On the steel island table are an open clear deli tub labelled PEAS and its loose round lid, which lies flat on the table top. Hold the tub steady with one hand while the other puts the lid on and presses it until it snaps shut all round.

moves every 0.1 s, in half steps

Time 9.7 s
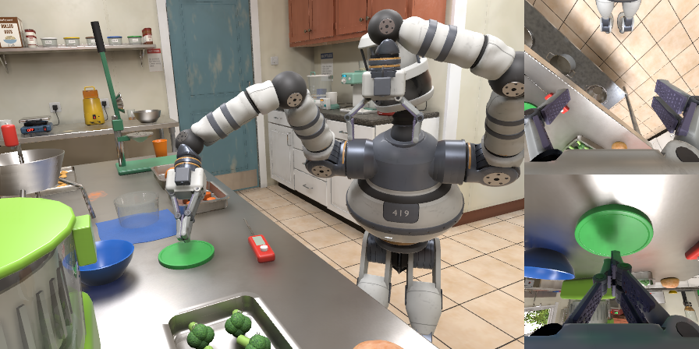C516 R454586441499571429600500498000e516516487 L564543458500600500593500464120e626512449

R500524496e494510492
R501514502
R504508494
R511506484500498500500
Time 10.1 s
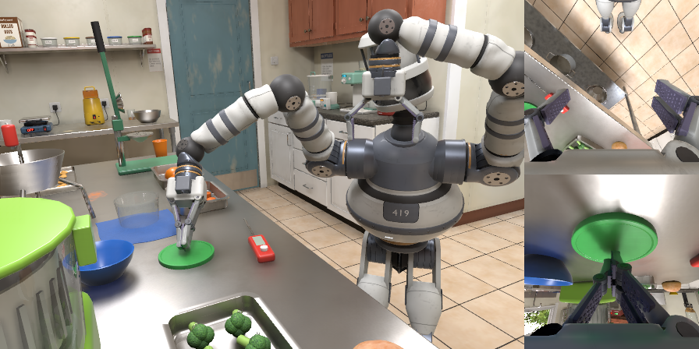C516 R454589440498571429600501498000e515517486 L564543458500600500593500464120e626512449

R522506471500496500500
R531506458500496500500
R539506445500494500500
R548506437500494500500
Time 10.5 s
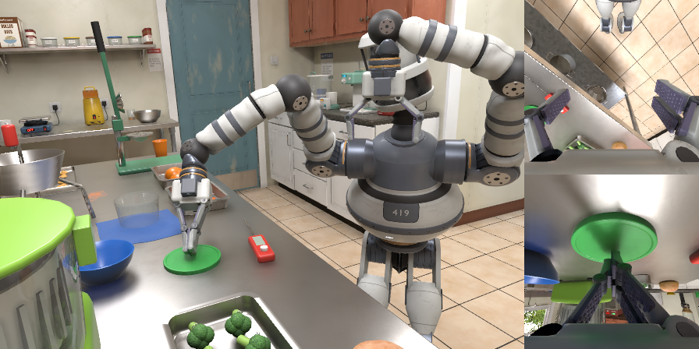C516 R459589433500571429600501501000e519518483 L564543458500600500593500464120e626512449

R553506432500494500500e540510471
R560506434499492498500e542512472
R564506437501492497500
R566506442501492497500
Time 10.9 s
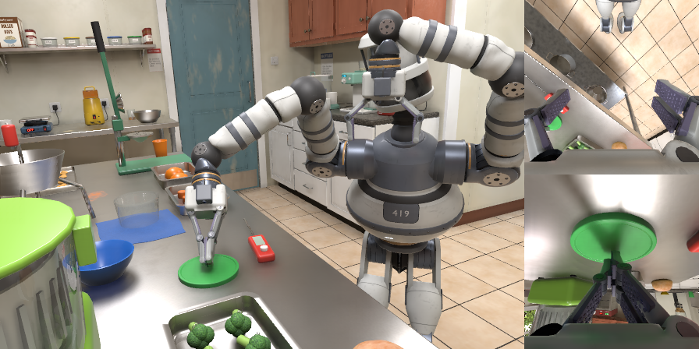C516 R470589421503571429600501505000e527519478 L564543458500600500593500464120e626512449

R572506446500492500500
R575506451500492500500
R575506458499492498500e551506486
R578506463499492498500e551504491
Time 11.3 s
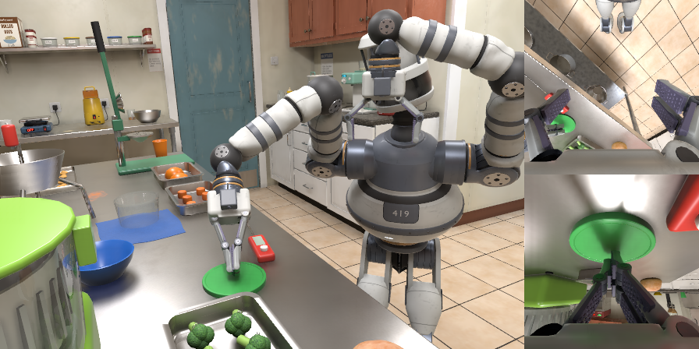C516 R484589411506571430599501510000e537519476 L564543458500600500593500464120e626512449

R574506469499492498500e538494503
R566506475e523486512
R555508480502494499500e511484515
R545508484502494499500e503484516
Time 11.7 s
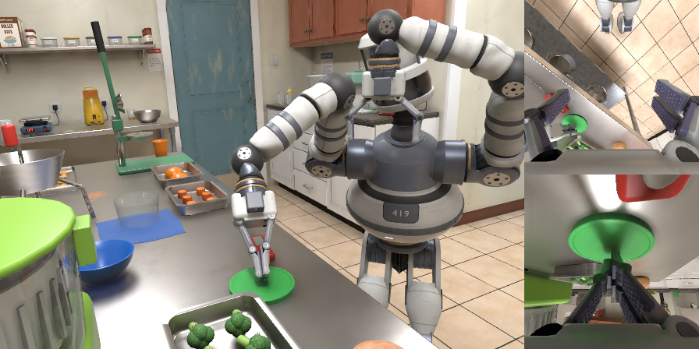C516 R496589407509570430599501513000e543517478 L564543458500600500593500464120e626512449

R535504489e498486514
R519496494e495486513
R507482497e496486515
R502466499e502486514
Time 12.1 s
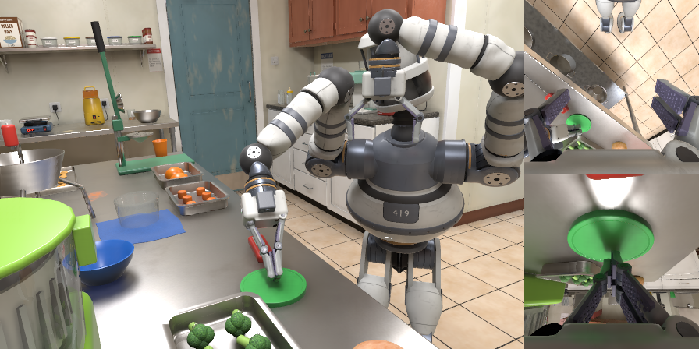C516 R501588405510571430599501515000e542514481 L564543458500600500593500464120e626512449

R501464502e506490513
R500478500e505494506
hold
hold
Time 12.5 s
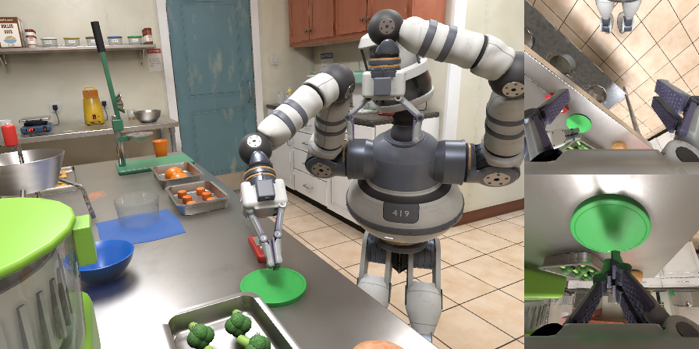C516 R501583405510571430599501516000e543513483 L564543458500600500593500464120e626512449

hold
R485480520500500500540 L486510482494508507500
R467458543498502496540e496484521 L472520467488516512500
R450446564499518483540e505488515 L463524457485522515500
